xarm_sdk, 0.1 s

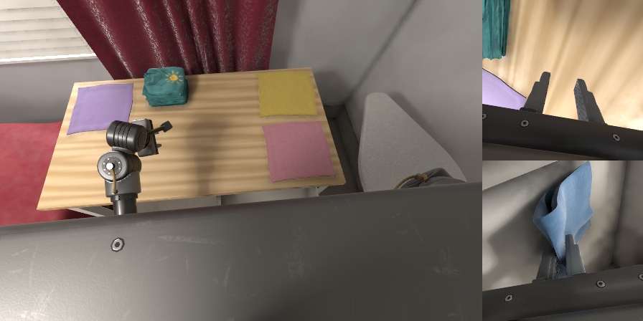R 207 -154 739, 26 55 -80, 0 83 56, 10. L 509 260 960, 47 0 -88, -88 -9 -46, 35. Base. Camera 109 -6 1616, 40 -4 -91, -9 -100 0
right.set_servo_cartesian([206.5, -154.0, 739.5, 144.6, 12.7, 171.3])
right.set_gripper_position(75)
left.set_servo_cartesian([508.7, 259.5, 959.7, -152.3, -2.4, -85.2])
left.set_gripper_position(274)
base.move(0.0, 0.0, 0.0)

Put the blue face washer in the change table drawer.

right.set_servo_cartesian([205.9, -166.8, 728.8, 144.2, 12.4, 171.2])
right.set_gripper_position(44)
left.set_servo_cartesian([508.7, 259.6, 959.8, -152.3, -2.4, -85.2])
base.move(0.1, 0.0, 0.0)
